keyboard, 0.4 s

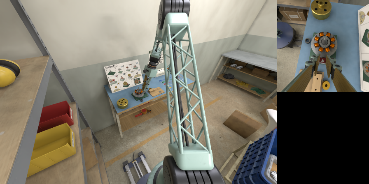R 64 670 867, -26 95 -17, -48 2 88, 23. Base. Camera 745, 0 64 77, 100 0 0

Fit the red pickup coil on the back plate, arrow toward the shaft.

> d1 f3 j1 x22
